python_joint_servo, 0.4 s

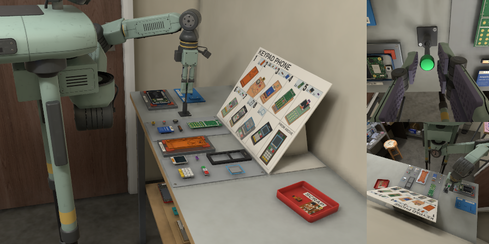R joints -81 111 67 111 61 104 -26, 599 138 964, -4 1 -100, -20 -98 -1, 27. Torso joints 559. Base. Camera 26 -1025 1420, 40 81 -42, 90 -43 3
arm.servo_j([-1.406, 1.936, 1.178, 1.932, 1.069, 1.819, -0.458])
arm.gripper.move(0.027)
torso.move(0.559)
base.move(0.000, 0.000, 0.000)

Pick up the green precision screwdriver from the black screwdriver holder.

arm.servo_j([-1.419, 1.886, 1.241, 2.002, 1.127, 1.762, -0.476])
